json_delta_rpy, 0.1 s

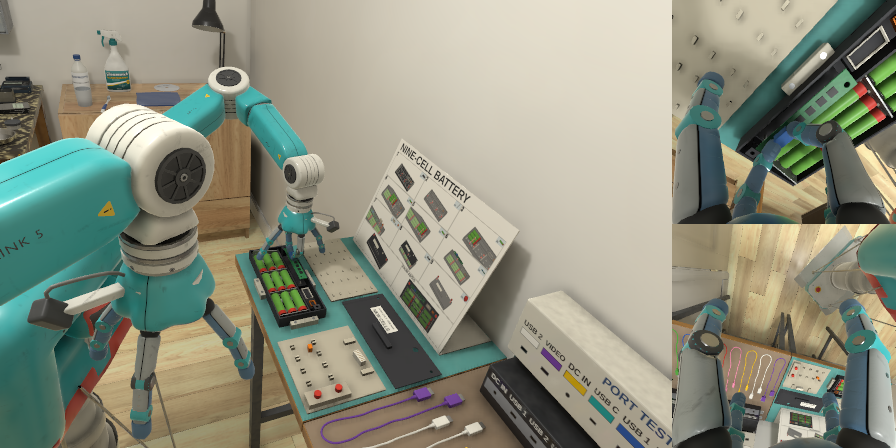R 344 -238 330, 0 0 -100, 0 100 0, 126, tips 0 -73 123, 72 0 123, 0 72 123, -72 0 123. L 396 345 49, -5 -2 -100, 46 -89 0, 13, tips 0 13 123, 76 0 122, 0 -14 122, -78 0 121. Base. Camera 484 -544 699, 1 85 -53, 99 6 11

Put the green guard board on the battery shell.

{"left": {"position": {"x": -0.3, "y": 0.5, "z": -0.2}, "grip": 0.00}}
